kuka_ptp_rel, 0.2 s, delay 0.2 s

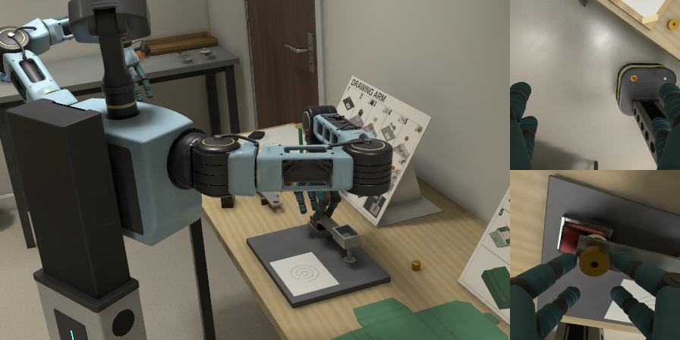R joints 84 57 -88 114 92 -91 161, 408 -207 87, -12 2 -99, -25 -97 1, 32, tips 18 -24 131, 19 24 131, -19 23 131, -19 -23 131. L joints -2 121 11 98 -58 93 -77, 406 427 290, 0 0 -100, 0 -100 0, 112, tips 19 66 131, 19 -66 131, -19 -66 131, -19 66 131. Torso joints 646. Base. Camera -742 -1055 830, 68 61 -40, 64 -76 -8

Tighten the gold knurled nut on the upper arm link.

R: PTP_REL {A1 -0.02, A2 -0.13, A3 0.18, A4 0.83, A5 -1.88, A6 -1.70, A7 -21.03}
